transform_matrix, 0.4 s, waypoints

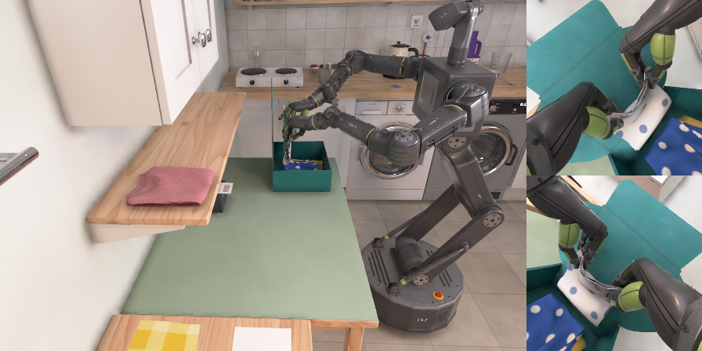R 636 -25 1033, 44 22 -87, 78 39 49, 0, tips 15 37 125, 21 50 125, 4 48 126, -12 46 121, -28 88 110. L 643 67 1026, 42 -21 -88, -79 40 -47, 0, tips 16 -33 124, 21 -48 125, 3 -47 125, -13 -47 122, -28 -49 109. Base. Camera 668 1381 1625, 6 -86 -51, -100 -5 -3
right matrix: -0.446 0.782 0.435 0.636 0.895 0.387 0.222 -0.025 0.005 0.489 -0.872 1.033; gripper: 0.000; thumb: 0.015 0.037 0.125; index: 0.021 0.050 0.125; middle: 0.004 0.048 0.126; ring: -0.012 0.046 0.121; little: -0.028 0.088 0.110
left matrix: -0.446 -0.788 0.424 0.643 -0.895 0.396 -0.206 0.067 -0.006 -0.472 -0.882 1.026; gripper: 0.000; thumb: 0.016 -0.033 0.124; index: 0.021 -0.048 0.125; middle: 0.003 -0.047 0.125; ring: -0.013 -0.047 0.122; little: -0.028 -0.049 0.109
base: 0.000 0.000 0.000

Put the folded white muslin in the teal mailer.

right matrix: -0.447 0.781 0.436 0.641 0.895 0.388 0.222 -0.025 0.004 0.490 -0.872 0.998; thumb: 0.020 0.077 0.103; index: 0.018 0.026 0.114; middle: 0.005 0.035 0.119; ring: -0.012 0.047 0.121; little: -0.027 0.088 0.110
left matrix: -0.445 -0.788 0.426 0.648 -0.895 0.395 -0.206 0.067 -0.006 -0.473 -0.881 0.991; thumb: 0.020 -0.072 0.105; index: 0.018 -0.026 0.114; middle: 0.005 -0.036 0.119; ring: -0.013 -0.048 0.122; little: -0.027 -0.049 0.109
